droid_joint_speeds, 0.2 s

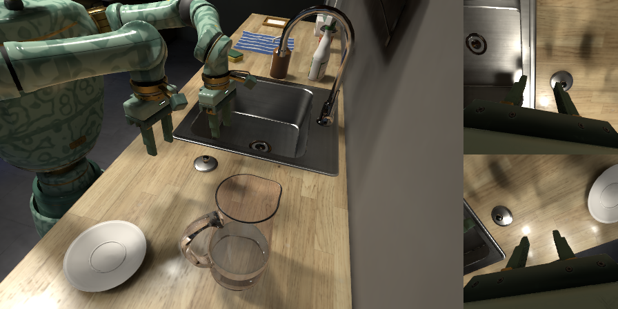R joints 122 14 -99 81 -107 106 -149, 541 -43 303, 7 0 -100, 0 -100 0, 46. L joints 117 26 -103 82 128 -99 85, 596 141 260, 15 1 -99, 1 -100 -1, 52. Torso joints 261. Camera 887 -417 701, -31 69 -65, 88 47 7

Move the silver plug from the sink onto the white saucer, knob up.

[-0.29, -0.60, -0.06, -0.62, -0.15, -0.30, 0.18, 0.58, 0.06, 0.51, 0.04, 0.07, 0.06, -0.16, -0.36, 0.52, 0.000]
